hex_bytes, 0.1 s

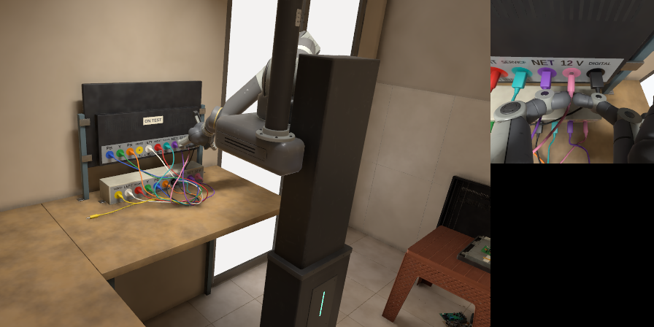R -210 495 1590, -51 62 60, 76 0 65, 2, tips 0 -15 158, 30 125 157, 0 11 160, -30 124 157. Base. Camera 675, 3 33 94, 100 -8 0

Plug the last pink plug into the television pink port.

800800800800800800FFF8008208048008008008007EC800800800800800800800
